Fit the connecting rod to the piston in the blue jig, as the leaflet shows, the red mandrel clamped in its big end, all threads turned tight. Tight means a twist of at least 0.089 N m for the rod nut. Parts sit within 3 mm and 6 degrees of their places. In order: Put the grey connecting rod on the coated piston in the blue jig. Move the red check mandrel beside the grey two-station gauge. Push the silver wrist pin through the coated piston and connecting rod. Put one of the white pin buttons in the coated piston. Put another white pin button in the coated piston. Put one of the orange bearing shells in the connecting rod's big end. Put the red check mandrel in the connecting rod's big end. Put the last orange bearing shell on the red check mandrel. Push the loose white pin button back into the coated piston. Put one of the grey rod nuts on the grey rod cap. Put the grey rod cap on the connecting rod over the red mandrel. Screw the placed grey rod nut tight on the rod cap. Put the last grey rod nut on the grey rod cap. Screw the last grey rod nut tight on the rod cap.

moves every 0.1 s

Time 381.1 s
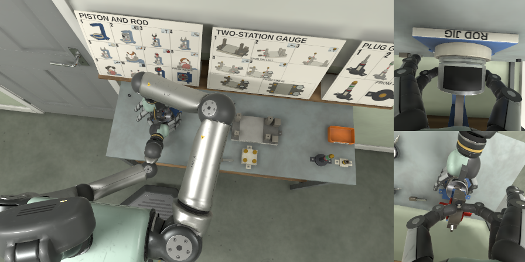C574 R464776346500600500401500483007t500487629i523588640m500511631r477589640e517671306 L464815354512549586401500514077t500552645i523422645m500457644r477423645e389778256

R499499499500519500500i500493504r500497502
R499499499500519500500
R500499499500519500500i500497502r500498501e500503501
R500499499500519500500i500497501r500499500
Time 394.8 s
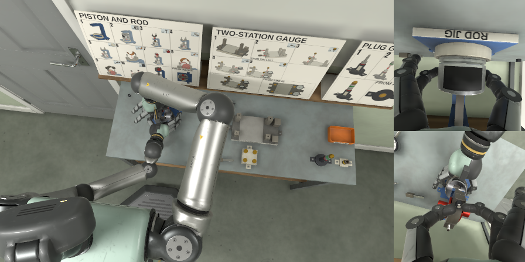C574 R463775346500600500404500471008t500486629i523598633m500512631r477598633e516669306 L464815354512549586401500514077t500552645i523422645m500457644r477423645e389778256

R500499499500501500500t500516490i500494505m500475482r500494505
R499500499500508500500i500494505r500494505
R499500499500516500500i500493505r500493505
R500500499500520500500t500515490
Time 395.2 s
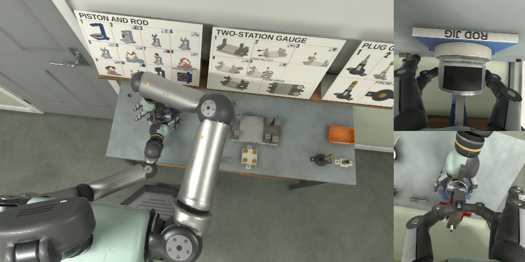C574 R463775346500600500401500486008t500486629i523591639m500512631r477591639e517670306 L464815354512549586401500514077t500552645i523422645m500457644r477423645e389778256

R500500499500520500500
R500500499500520500500i500497502r500498501
R500500499500519500500i500497502r500497502
R500500499500512500500
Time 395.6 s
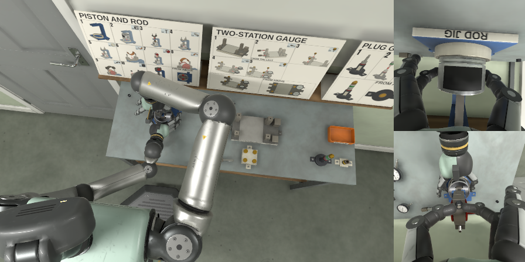C574 R463775346500600500401500511008t500486629i523588641m500512631r477588641e518673306 L464815354512549586401500514077t500552645i523422645m500457644r477423645e389778256

Rr500497502
R500500500500501500500r500499500
hold
hold
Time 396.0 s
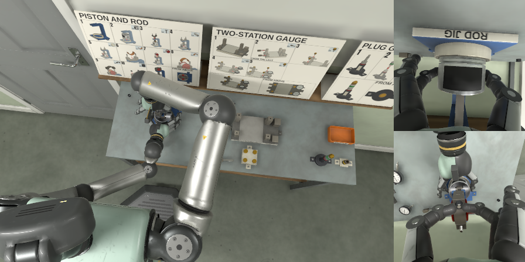C574 R463775346500600500401500515008t500486629i523586642m500512631r477585642e518674306 L464815354512549586401500514077t500552645i523422645m500457644r477423645e389778256

Rt500513492m500479486r500498501
Rt500505497m500491495r500499501
Rt500499500m500499500
Rm500501500
R500500499t500499500
Rt500498500m500502500
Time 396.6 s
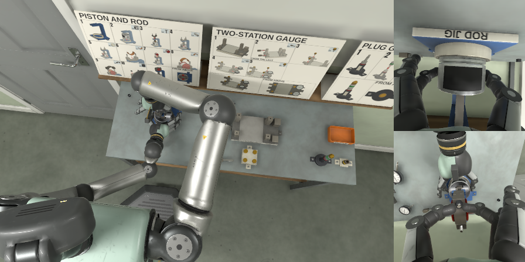C574 R463776346500600500401500515009t500485629i523586642m500512631r477585643e518674306 L464815354512549586401500514077t500552645i523422645m500457644r477423645e389778256

Rt500497500m500504500
hold
Ri500504497r500505497
Ri500509494m500501500r500510494
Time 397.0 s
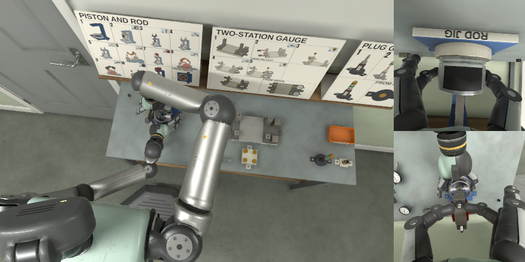C574 R463776346500600500401500515015t500483629i523587641m500516631r477585642e518674306 L464815354512549586401500514077t500552645i523422645m500457644r477423645e389778256

Ri500512491m500499500r500513491
Rt500501500r500511492
Ri500505496r500507494
Ri500504496r500506494
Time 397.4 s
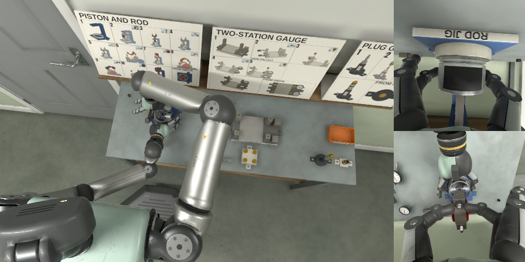C574 R463776346500600500401500515014t500483629i523595635m500515631r477597634e518674306 L464815354512549586401500514077t500552645i523422645m500457644r477423645e389778256

Rr500504496
Ri500504497r500503498
hold
Rr500504496
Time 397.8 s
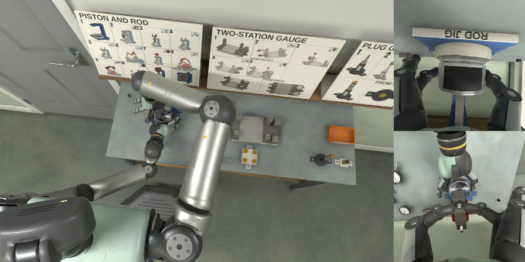C574 R463776346500600500401500515014t500484629i523598633m500515631r477599632e518674306 L464815354512549586401500514077t500552645i523422645m500457644r477423645e389778256

Ri500504497r500504496
Ri500504496r500503497
hold
hold
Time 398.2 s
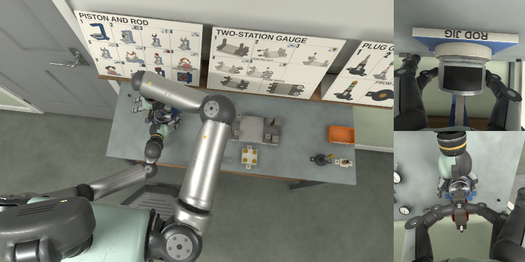C574 R463776346500600500401500515014t500484629i523601630m500515631r477602629e518674306 L464815354512549586401500514077t500552645i523422645m500457644r477423645e389778256

Rt500498500m500501500
Rt500497500m500503500
hold
hold
hold
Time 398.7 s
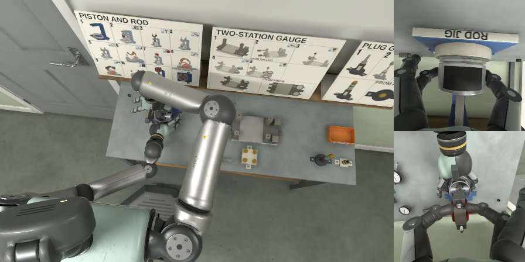C574 R463776346500600500401500515020t500481629i523602629m500518631r477602629e518674306 L464815354512549586401500514077t500552645i523422645m500457644r477423645e389778256

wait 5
R500498499
R500493499e498494499
R499488497
R498485490
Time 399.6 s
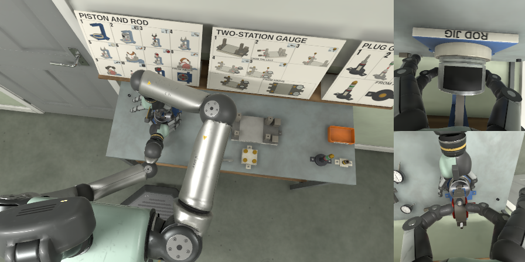C574 R464773346500600500401500515020t500481629i523602629m500518631r477602629e518671306 L464815354512549586401500514077t500552645i523422645m500457644r477423645e389778256

R497484483
R497484476
R496485471
R495487468
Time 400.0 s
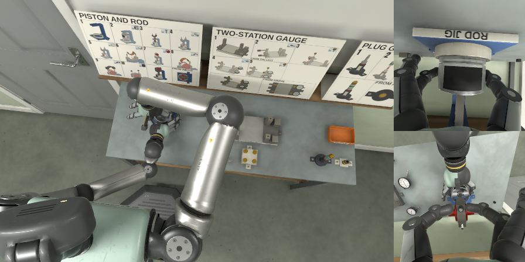C574 R462766335500600501401500515020t500481629i523602629m500518631r477602629e522667303 L464815354512549586401500514077t500552645i523422645m500457644r477423645e389778256

R495489467e506491495
R496492473
R497494482
R498497491
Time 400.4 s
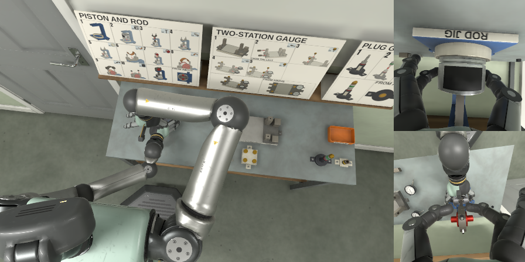C574 R461763325500600501401500515020t500481629i523602629m500518631r477602629e525664301 L464815354512549586401500514077t500552645i523422645m500457644r477423645e389777256

hold
R499499498
hold
hold
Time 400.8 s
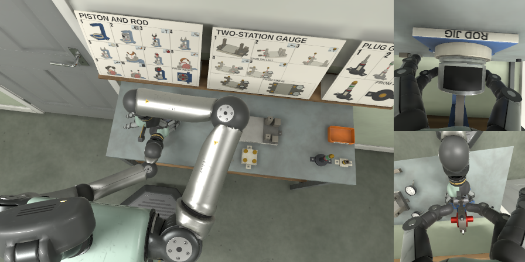C574 R461763325500600500401500515020t500481629i523602629m500518631r477602629e525664301 L464815354512549586401500514077t500552645i523422645m500457644r477423645e389777256

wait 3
Lt500486500m500519498
Lt500493500m500509499
Lt500501500m500500501
Lm500500501
Lt500501500m500500502
Lt500501500m500500501
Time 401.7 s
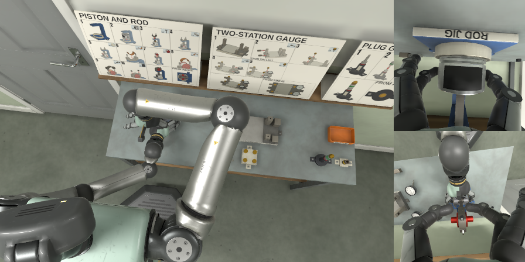C574 R461763325500600500401500515020t500481629i523602629m500518631r477602629e525664301 L464815354512549586401500514081t500554645i523422645m500455646r477423645e389777256

Lt500502500i500498499m500499501r500498499
Lt500507501i500495498m500494501r500495498
Lt500513501i500487493m500487501r500487493
Li500486492m500486500r500486492
